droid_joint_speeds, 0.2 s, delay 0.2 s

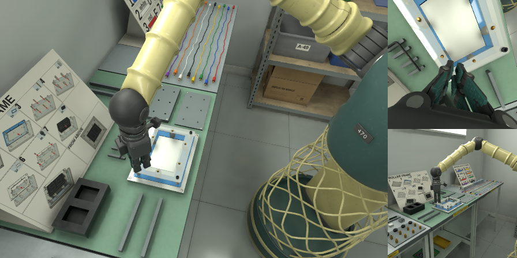R joints 121 27 42 91 122 61 32, 820 -165 928, -1 1 -100, -20 98 1, 8. Torso joints 604. Base. Camera 843 234 1568, -26 -57 -77, -94 34 6

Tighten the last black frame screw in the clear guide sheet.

[0.16, -0.24, -0.34, -0.02, 0.40, -0.26, 1.92, 1.00, 0.001, 0.000, 0.000, 0.00]
